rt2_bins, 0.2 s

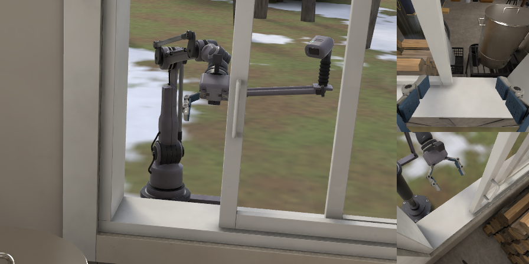R 523 160 1308, 87 -1 -50, 0 -100 0, 106. Camera 2066 234 1738, -96 -6 -29, -8 99 6

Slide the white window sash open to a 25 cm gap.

1 128 128 128 128 128 128 0
